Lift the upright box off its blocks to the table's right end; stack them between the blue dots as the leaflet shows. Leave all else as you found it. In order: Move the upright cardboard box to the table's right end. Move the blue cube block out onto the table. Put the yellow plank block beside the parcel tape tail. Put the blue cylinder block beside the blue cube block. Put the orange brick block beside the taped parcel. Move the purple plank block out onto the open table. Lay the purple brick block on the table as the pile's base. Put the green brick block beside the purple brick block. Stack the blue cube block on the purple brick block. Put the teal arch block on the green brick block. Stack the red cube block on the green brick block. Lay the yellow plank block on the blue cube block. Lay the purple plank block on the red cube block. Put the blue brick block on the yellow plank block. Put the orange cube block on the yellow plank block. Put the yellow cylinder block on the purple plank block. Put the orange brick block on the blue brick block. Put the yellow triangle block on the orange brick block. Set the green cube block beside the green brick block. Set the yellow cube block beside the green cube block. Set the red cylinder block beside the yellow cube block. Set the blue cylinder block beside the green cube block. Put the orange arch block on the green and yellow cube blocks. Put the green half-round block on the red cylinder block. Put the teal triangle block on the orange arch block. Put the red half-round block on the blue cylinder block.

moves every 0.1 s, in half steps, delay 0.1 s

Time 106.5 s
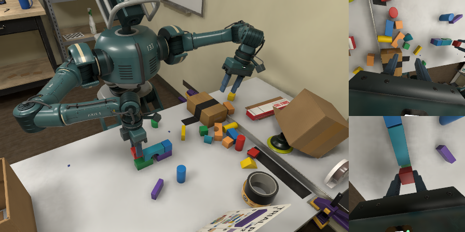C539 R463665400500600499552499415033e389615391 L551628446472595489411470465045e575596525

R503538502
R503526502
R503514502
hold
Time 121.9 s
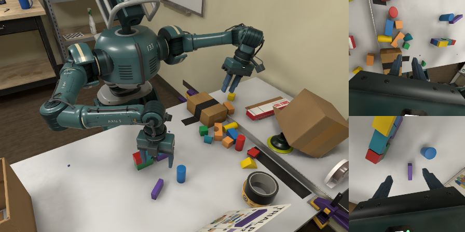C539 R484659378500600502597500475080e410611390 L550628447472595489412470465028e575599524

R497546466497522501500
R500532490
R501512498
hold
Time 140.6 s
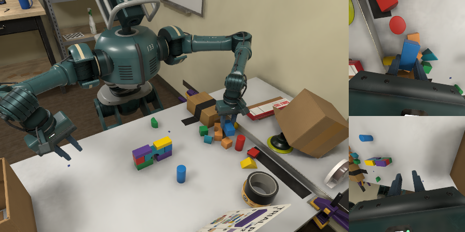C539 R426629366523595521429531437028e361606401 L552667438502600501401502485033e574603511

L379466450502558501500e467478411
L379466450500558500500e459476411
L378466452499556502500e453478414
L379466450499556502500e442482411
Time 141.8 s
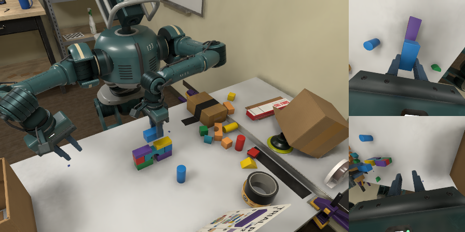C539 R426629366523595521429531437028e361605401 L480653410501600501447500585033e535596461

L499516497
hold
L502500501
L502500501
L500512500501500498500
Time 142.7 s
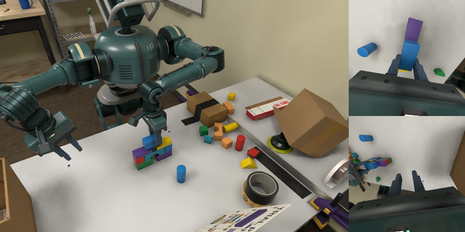C539 R426629366523595521429531437028e361605401 L480660409501600501448500585033e535600460

L500504500
hold
hold
L500502500500500500517
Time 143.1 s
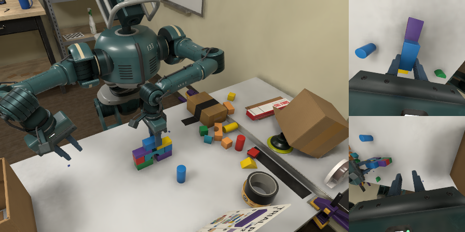C539 R426629366523595521429531437028e361605401 L479661409501600501448500585033e535600460

hold
hold
hold
L500498500
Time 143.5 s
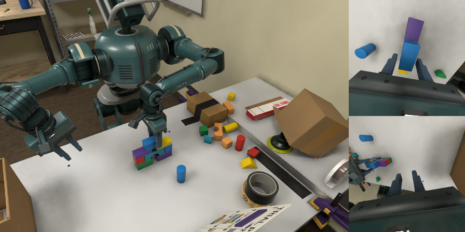C539 R426629366523595521429531437028e361605401 L479662409501600501448500585050e535601460

L500482500
L500460500
L515442503500490500500
L535434509501478498500e520460521
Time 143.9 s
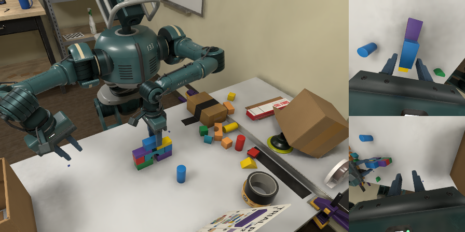C539 R426629366523595521429531437028e361605401 L480656409501600501447500585050e536597460

L566456517501460498500e544468535
L593488523500442500500e565488547
L612512529500430500500e578504559
L613518530500430500500e572504562
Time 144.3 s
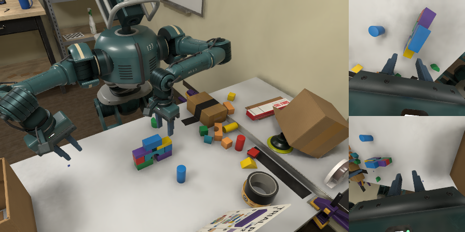C539 R426629366524595521429532437028e361605401 L492649412502600501427500568050e544593467

L612516529500430500500e565502564
L612516529500430500500
L612516529499430497500
L612516529501430498500
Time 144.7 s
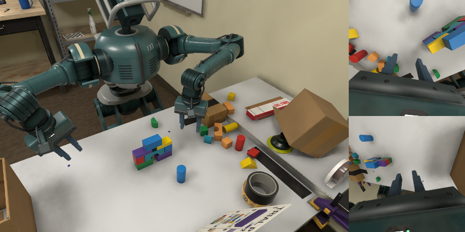C539 R426629366524595521429532437028e361605401 L516652418501600501403500523050e558594480

L612514529501430498500
L612516529500430500500e534506563
L605526527498434499500e529510557
L596536523498440499500e523514548
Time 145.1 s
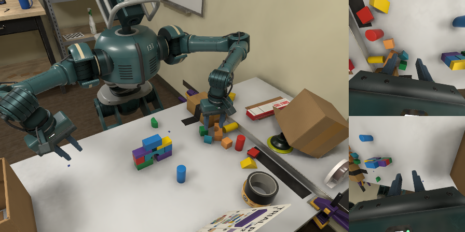C539 R426629366523595521429531437028e361606401 L542656425501600501406501467050e568597497

L566544517501458498500
L533546508501480498500
L510530502500494500500
L504512501500498500500
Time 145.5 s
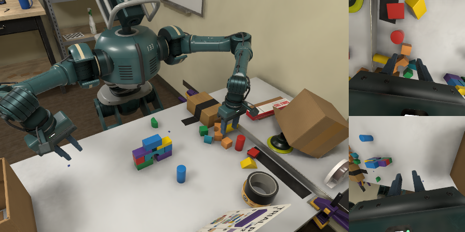C539 R426629366523595521429531437028e361606401 L554664428501600502417502444050e570600500

L500502500
hold
hold
L500520500
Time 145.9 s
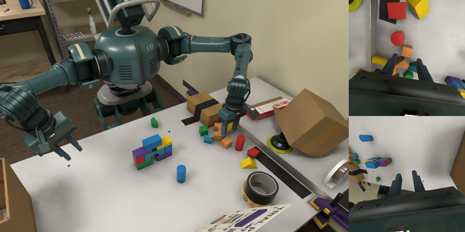C539 R426629366523595521429531437028e361606401 L554666428501600502418502443050e570601500

L501546498498502499500
L501564498
L500564500
L500554500
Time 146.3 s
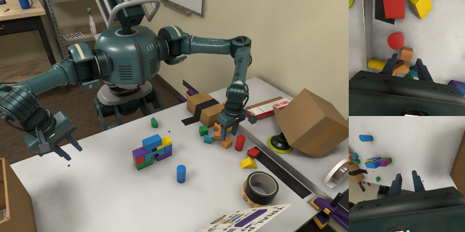C539 R426629366523595521429531437028e361606401 L554674428502600501417502444050e571605500

L500540500
L500522500
L500508500
L500502500
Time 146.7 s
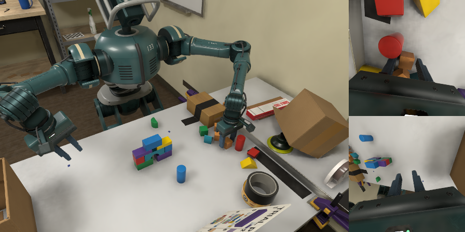C539 R426629366523595521429531437028e361606401 L554683428501600501417502444050e571609499

hold
L500500500500500500460
L500500500500500500460
L500500500500500500460
L500500500500500500460
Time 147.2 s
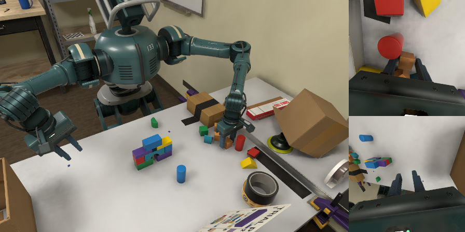C539 R426629366523595521429531437028e361606401 L554683428502600501417502444041e571609499

L500500500500500500490
L500500500500500500490
L500498500500500500490
L500482500e501488503
L502460501499498502500e501474506
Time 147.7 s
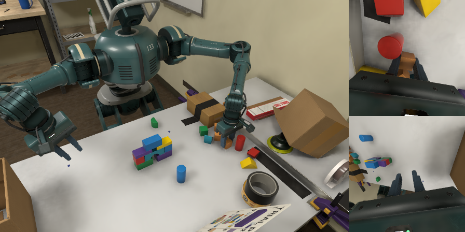C539 R426629366523595521429531437028e361606401 L554683428502600501417502444033e571608499

L502432501
L499410502502500501500
L476408496502518501500
L446422490500538500500
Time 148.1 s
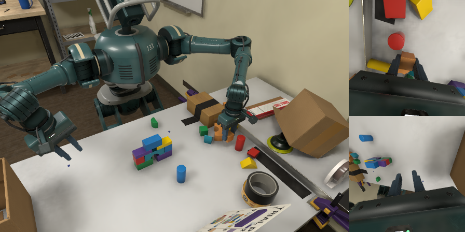C539 R426629366523595521429531437028e361606401 L554667428501600501417501444033e571601500

L417444484500558500500
L400462479500572500500e476478454
L393474479500578500500e470480445
L391476478500578500500e465484442
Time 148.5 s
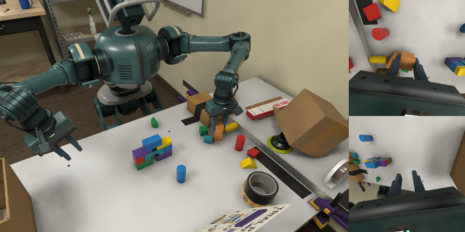C539 R426629366523595521429531437028e361606401 L539657425501600501402501478033e567597495

L391476478502578501500e460488438
L394476478501576503500e458488442
L394476478499576502500
L393476479499578502500
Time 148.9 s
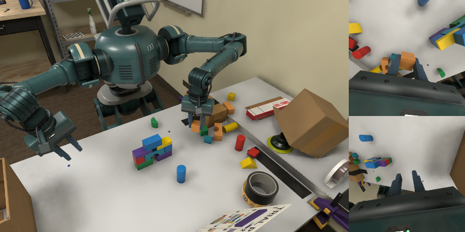C539 R426629366523595521429531437028e361605401 L514652420501600501408500540033e557594479

L393484479500576500500
L400496479500570500500
L428518484499552502500
L461540493499528502500e479516478
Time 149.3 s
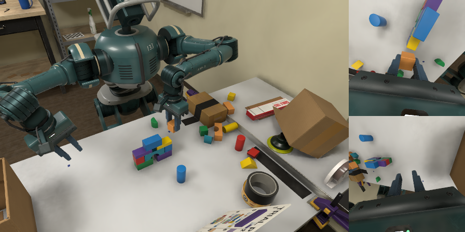C539 R426629366523595521429531437028e361605401 L492649416501600500441500581033e545595468

L487536498499510502500
hold
L500502500500500500500
hold
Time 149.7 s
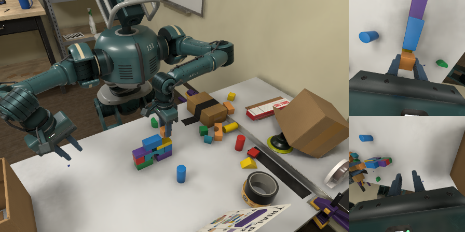C539 R426629366523595521429531437028e361605401 L489655415500600500448500585033e545596467

hold
L501512498501498498500
L499524497499498497500
L499530497499498497500
L500526500
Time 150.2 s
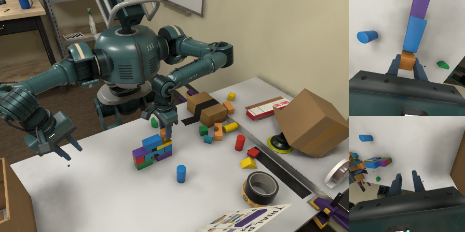C539 R426629366523595521429531437028e361605401 L489658415502600500447501585033e544597466

L500522500
L500516500
L500508500
hold
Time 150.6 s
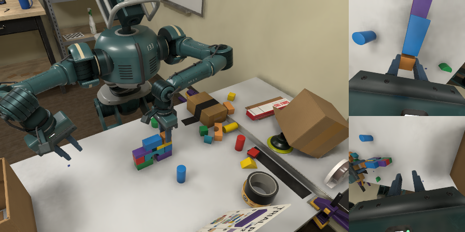C539 R426629366523595521429531437028e361605401 L489662415502600500447501585033e544600466

hold
L500500500
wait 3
L500500500500500500517
hold
hold
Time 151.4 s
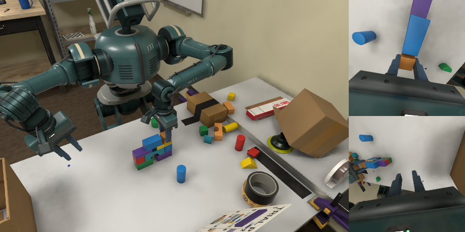C539 R426629366523595521429531437028e361605401 L489662415502600500447501584038e544600466

hold
L500496500
L500478500
L506458502
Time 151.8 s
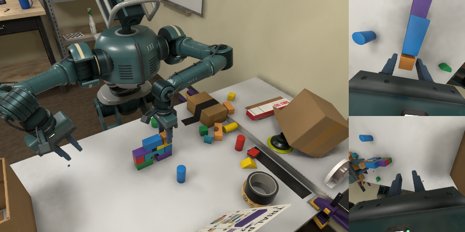C539 R426629366523595521429531437028e361605401 L489660415502600500447501585050e544599466

L522442510500502500500
L543442522
L573468538500502500500
L597498553501504498500e572496574
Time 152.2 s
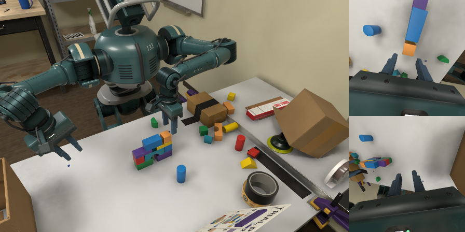C539 R426629366524595521429531437028e361605401 L495650418502600500447501585050e547595469

L610516559
L610518559502504501500
L610520559502504501500
L609518556e552514597
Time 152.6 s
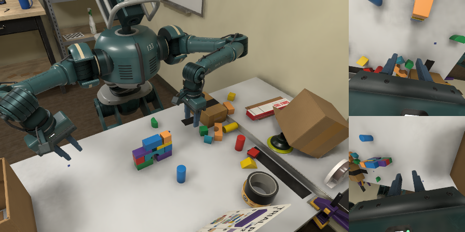C539 R426629366524595521429532437028e361605401 L518653430501600500450501586050e563596487

L611518557501504498500
L609518556
L609518556502504501500
L607520557502504501500
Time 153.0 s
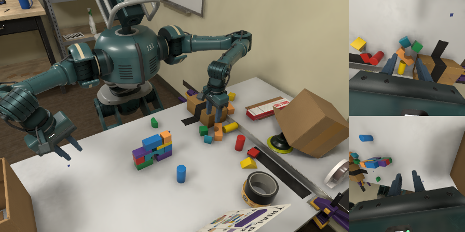C539 R426629366524595521429532437028e361605401 L541656442502600500452501588050e573600507

L600528552e512516581
L586540545501502498500e506512565
L554544528e503514538
L525542513
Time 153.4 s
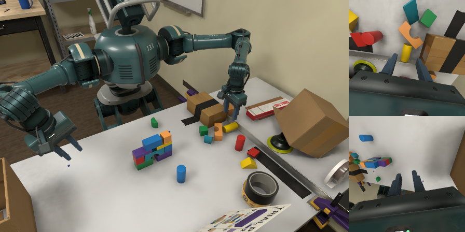C539 R426629366523595521429531437028e361606401 L561663452502600501454500589050e576604524

L508526503
hold
hold
L498504499
L496526499499502502500
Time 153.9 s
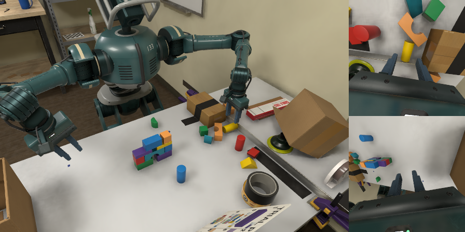C539 R426629366523595521429531437028e361606401 L563668453502600501454500589050e576606526

L494550501
L497560501
L498560499
L500550500
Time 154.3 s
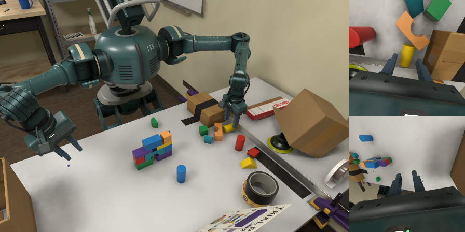C539 R426629366523595521429531437028e361606401 L562678453501600501455500589050e576610525

L500538500
L500520500
hold
hold
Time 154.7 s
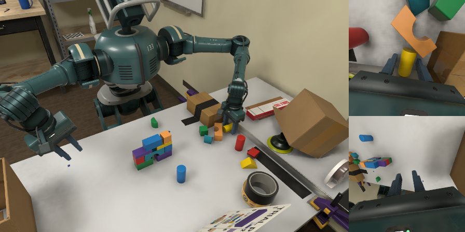C539 R426629366523595521429531437028e361606401 L562684453501600501455500589050e576612525

L500500500499500502500
hold
hold
R500500500500500500522 L500500500500500500460
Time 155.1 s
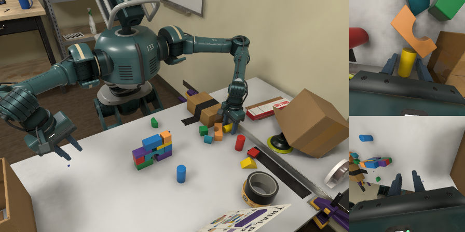C539 R426629366523595521429531437028e361606401 L562684453501600500455500589050e576612525

L500500500500500500460
L500500500500500500460
L500500500500500500461
hold
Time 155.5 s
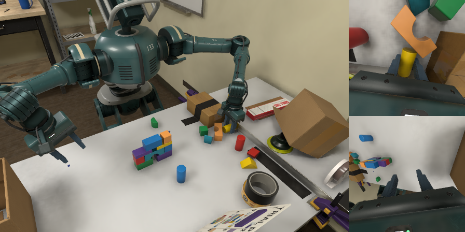C539 R426629366523595521429531437050e361606401 L562684453501600500455500589033e576612525

hold
R503498502 L502496501
R521492512503496495500 L502478501
R545484524505492489500 L501456498
R572476540509488484500 L487428491496496499500
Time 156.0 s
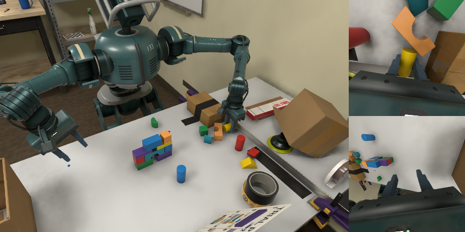C539 R429628367525594523431534436050e362606400 L562682453500600500455500589033e576612526

R593468552512484479500 L469408478491492503500e500470500
R603462559514482476500 L439406462482486509500e498468492
R607462560514482476500 L416412446475480515500e498472482
R609462561516482477500 L404416438471476517500e497476473
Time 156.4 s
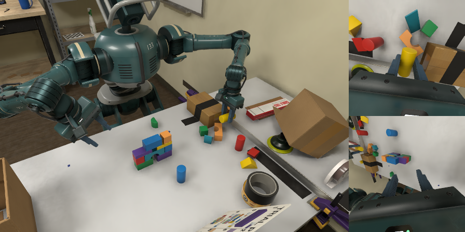C539 R448621378536587534444549433050e369604397 L553664447497599490448507585033e576606526

R609458561514482476500 L403412436470476518500
R606460561515484474500 L402414437469476517500
R604462560515484474500e563498486 L404416438470478516500
R603460559514482476500 L407416438470478516500
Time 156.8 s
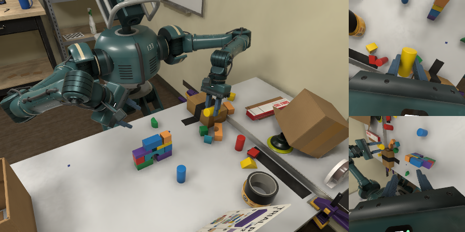C539 R470612391544576548462564433050e383605392 L533645434489594468433517572033e575601519

R604462560514482476500 L407412438469476517500
R597476560513486477500 L408414439471476517500e480460445
R586492559510490482500 L413418442473478515500e474456443
R561506549505494489500 L430436454476484513500
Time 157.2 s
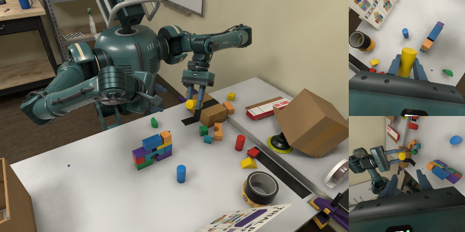C539 R491606404549563560481575436050e398605390 L513627421486584447420522555033e572594507

R539516535503496495500 L453454470483488510500
R517514517 L477476484
R505506506 L492492494497498501500
hold
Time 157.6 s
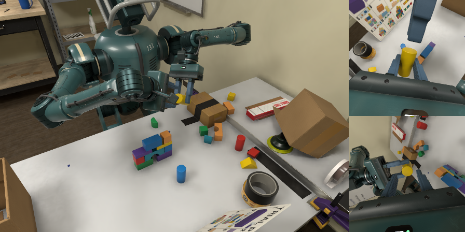C539 R498608410549560563486577438050e405608390 L504619415486577438415522547033e568589500

hold
hold
hold
R508512510500502500500
R517526521e500508500
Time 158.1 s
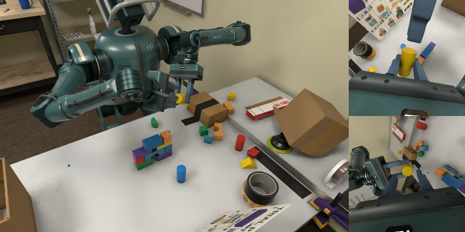C539 R499609411550560562485577438050e405608390 L504619415486577438415522547033e567589500

R521532529e500508500
R523530530
R522528528
R520526524
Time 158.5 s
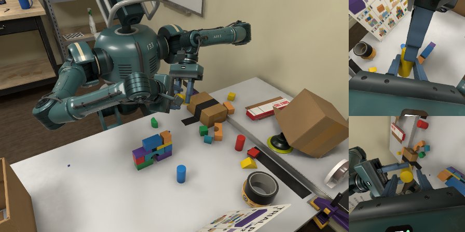C539 R503615416550560562485577438050e406610390 L504619415486577438415523547032e568588500

R518520520
R513514516
R506508509498502499500
hold
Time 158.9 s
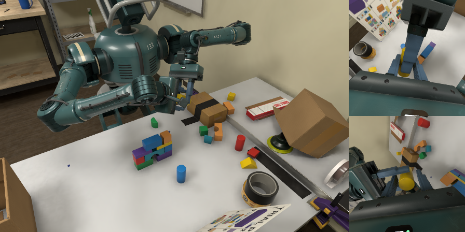C539 R506619420551560562485577438050e408612390 L504619415486577438415522547032e568588500

R500500500500500500500
hold
hold
R500500500500500500460
